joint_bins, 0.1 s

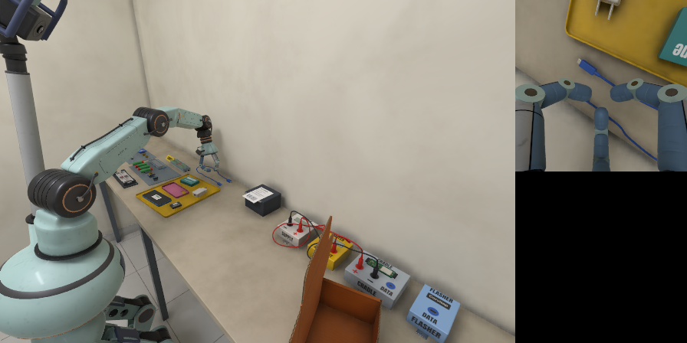R joints -26 57 45 -21 80 -56, 587 212 64, -2 -34 -94, 3 94 -34, 25, tips 0 -21 133, 17 10 133, -18 10 133. Torso joints 243. Base. Camera -37 -824 629, 60 67 -43, 74 -67 1

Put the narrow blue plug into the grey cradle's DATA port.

130 128 133 128 122 128 35 128 130 127 125 126 127 131 126 126 128 128 128 128
